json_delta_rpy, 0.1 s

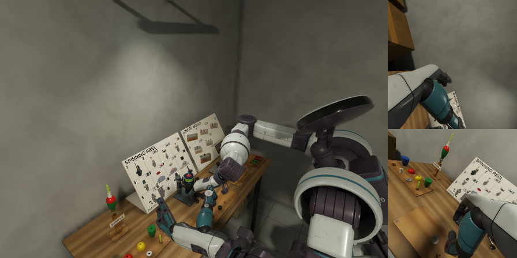R 581 252 85, 3 0 -100, 97 25 3, 17, tips 24 32 133, 26 84 135, 9 54 92. L 451 531 409, 69 -72 12, -72 -65 24, 119, tips 21 14 152, 30 -130 154, 6 -130 154. Base. Camera 170 866 817, 54 -73 -41, -81 -58 -3

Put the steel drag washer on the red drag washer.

{"right": {"position": {"x": -5.3, "y": 2.2, "z": -12.1}, "rotation": {"roll": 0.0, "pitch": -0.1, "yaw": 0.4}}}
